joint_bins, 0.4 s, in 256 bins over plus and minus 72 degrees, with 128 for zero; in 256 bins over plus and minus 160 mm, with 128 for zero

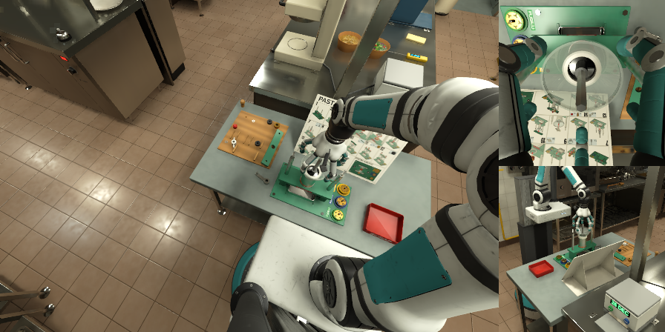R joints -19 6 129 0 45 -18, 429 128 264, 0 0 -100, 80 60 0, 126, tips 0 -71 147, 67 -22 146, 41 57 147, -42 57 147, -68 -22 147. Torso joints 722. Base. Camera 1 214 890, 43 19 -88, 41 -91 0

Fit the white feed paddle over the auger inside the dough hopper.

128 124 126 128 134 128 205 128 128 128 128 128 128 128 128 128 128 128 128 128 128 128 128 128 128 128
